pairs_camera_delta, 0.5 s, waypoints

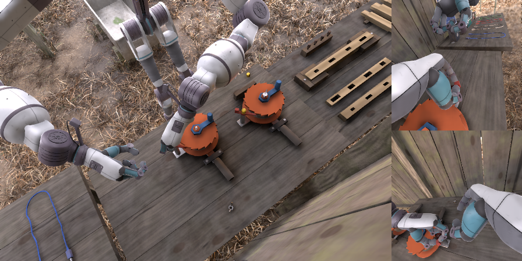R -180 92 765, 69 -11 72, 56 70 -43, 16, tips 24 32 133, 26 84 135, 9 54 93. L -108 51 909, -21 39 89, 31 -84 44, 0, tips 24 -43 133, 28 -72 135, 9 -56 79. Base. Camera 910, -11 -45 -88

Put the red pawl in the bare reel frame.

R: grip=+1 thumb thumb_x=+0 thumb_y=-1 thumb_z=+0 index index_x=+0 index_y=+0 index_z=+0 middle middle_x=+0 middle_y=+0 middle_z=+0 | L: position x=+1 y=+4 z=+8 rotation rx=+0.3 ry=-0.3 rz=+0.1 grip=-1 thumb thumb_x=+1 thumb_y=-4 thumb_z=-2 index index_x=+1 index_y=+5 index_z=-2 middle middle_x=+0 middle_y=+0 middle_z=+0 | base forward=+0 left=+0 turn_left=+0.0
